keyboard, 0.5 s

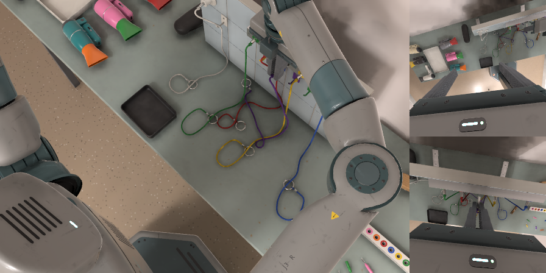R 96 912 520, 0 100 1, 70 0 -71, 8. L -186 629 699, 0 100 0, 63 0 -77, 128. Base. Camera 1185, -7 93 37, 100 7 0

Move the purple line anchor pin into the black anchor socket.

R> d1 x8
